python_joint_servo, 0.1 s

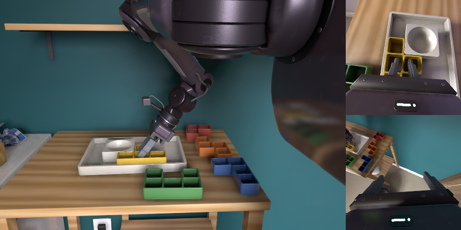R joints 91 124 -65 141 -62 21 -86, 366 -358 325, 62 28 -73, 44 -90 3, 110. L joints 94 16 -134 69 -80 -4 53, 546 312 42, 2 60 -80, 100 -3 0, 24. Torso joints 784. Camera -212 307 405, 95 -11 -31, -12 -99 1
right.servo_j([1.591, 2.172, -1.128, 2.464, -1.076, 0.373, -1.507])
right.gripper.move(0.110)
left.servo_j([1.636, 0.274, -2.337, 1.200, -1.398, -0.073, 0.919])
left.gripper.move(0.024)
torso.move(0.784)

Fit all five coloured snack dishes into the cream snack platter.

right.servo_j([1.591, 2.173, -1.128, 2.465, -1.076, 0.373, -1.507])
left.servo_j([1.656, 0.284, -2.329, 1.218, -1.413, -0.070, 0.917])
